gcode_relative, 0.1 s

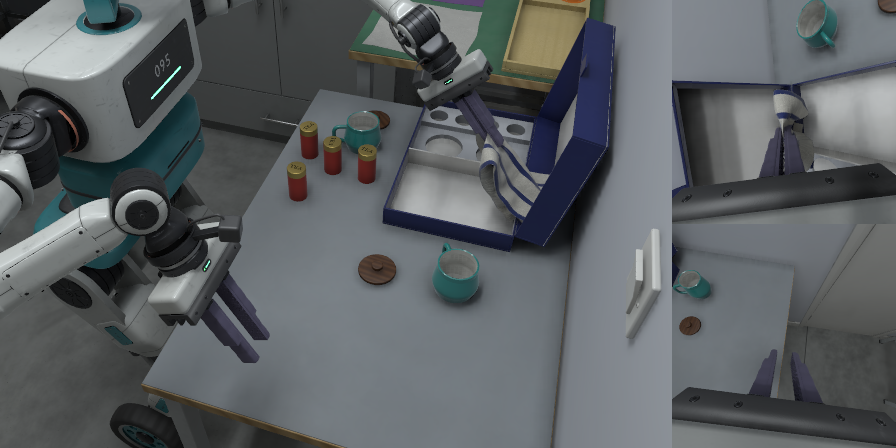R 451 -360 220, 42 1 -91, 0 -100 -1, 26. L 691 223 178, 66 -11 -74, -75 -5 -66, 3. Base. Camera 717 -773 945, -23 65 -72, 95 32 -1

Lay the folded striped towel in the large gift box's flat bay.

T2 G91 G1 X-14.1 Y0.6 Z-13.0 A0.1 B1.4 C0.0 S0.0
